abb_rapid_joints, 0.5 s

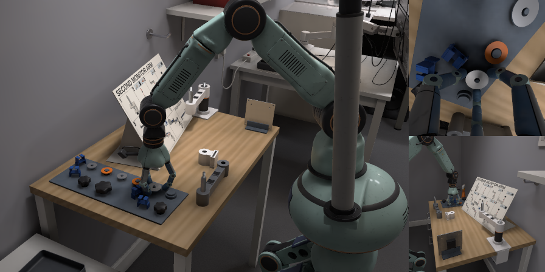R joints -27 34 102 -8 35 123, 422 232 802, 0 0 -100, 0 -100 0, 45, tips 0 -30 147, 26 15 147, -27 16 146. Torso joints 225. Base. Camera -130 1076 1529, 37 -80 -48, -90 -44 5
MoveAbsJ [-27.1,34.4,101.9,-7.9,35.3,123.3], vmax, fine, tool0;
g_MoveTo 44.6;
Set_thumb [0.0,-29.7,146.6];
Set_index [26.3,15.2,146.6];
Set_middle [-26.7,15.6,146.4];
Set_torso [225.0];
Set_base [0.0,0.0,0.0];

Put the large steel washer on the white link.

g_MoveTo 23.3;
Set_thumb [0.0,-20.9,144.6];
Set_index [16.7,9.3,144.2];
Set_middle [-18.1,10.2,143.8];
